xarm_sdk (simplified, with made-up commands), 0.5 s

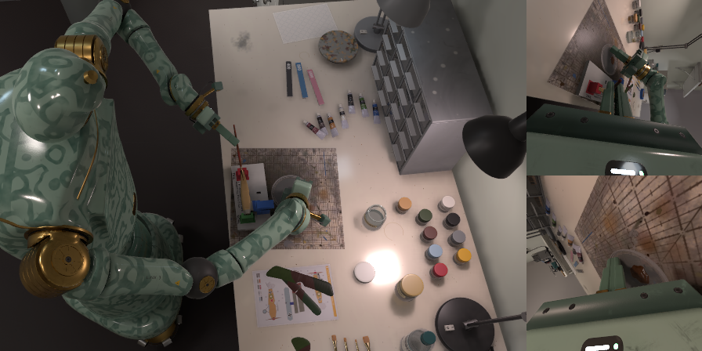R 612 80 17, 27 69 -67, -24 -63 -74, 0. L 417 182 120, 72 -53 -45, 8 -57 82, 4. Base. Camera 422 -522 1354, 5 43 -90, 100 -6 3
right.set_servo_cartesian([611.8, 79.5, 17.5, -132.1, -0.2, -21.5])
right.set_gripper_position(0)
left.set_servo_cartesian([416.6, 182.4, 120.0, 118.7, -21.7, 41.9])
left.set_gripper_position(30)
base.move(0.0, 0.0, 0.0)

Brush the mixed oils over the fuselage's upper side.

right.set_servo_cartesian([610.5, 79.1, 9.3, -133.0, 0.0, -21.4])
left.set_servo_cartesian([421.6, 100.1, 117.6, 118.7, -21.6, 41.8])
left.set_gripper_position(0)
